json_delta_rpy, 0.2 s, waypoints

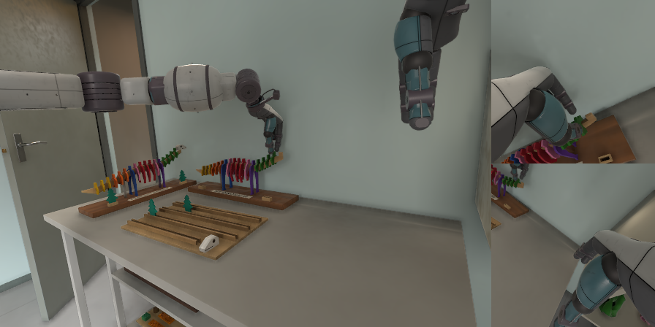R 518 -620 326, 0 0 -100, 100 0 0, 119, tips 21 -14 152, 30 130 154, 6 130 155. L 954 -203 214, 5 0 -100, -100 2 -5, 11, tips 21 -36 153, 23 -79 155, 9 -55 80. Base. Camera 90 -601 338, 84 51 -18, 51 -86 -6

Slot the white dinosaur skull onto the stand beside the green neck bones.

{"right": {"position": {"x": -0.6, "y": 0.1, "z": 0.8}, "rotation": {"roll": 0.0, "pitch": -0.1, "yaw": 0.0}}, "left": {"position": {"x": -24.2, "y": 0.7, "z": 16.0}, "rotation": {"roll": 0.0, "pitch": 0.5, "yaw": -5.5}, "grip": 0.19, "thumb": {"thumb_x": 0.8, "thumb_y": 7.9, "thumb_z": 0.0}, "index": {"index_x": -0.6, "index_y": -8.6, "index_z": 0.2}, "middle": {"middle_x": 0.0, "middle_y": 0.0, "middle_z": 7.0}}, "base": {"forward": -0.4, "left": -0.5, "turn_left": 0.0}}
